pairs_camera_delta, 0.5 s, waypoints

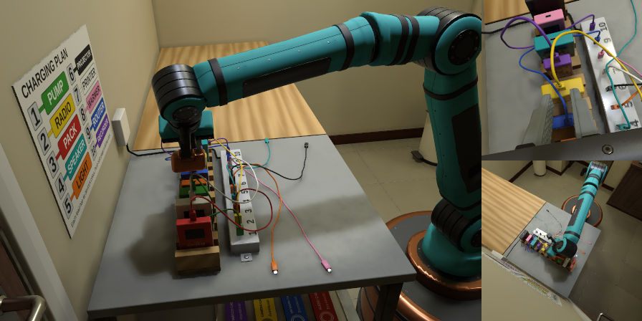R -116 -34 878, -2 39 92, 99 -9 6, 22. Base. Camera 1399, -4 -85 -53

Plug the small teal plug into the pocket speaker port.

position x=+21 y=-67 z=-20 rotation rx=+2.0 ry=+8.1 rz=+22.3 grip=-6 | base forward=+0 left=+0 turn_left=+0.0
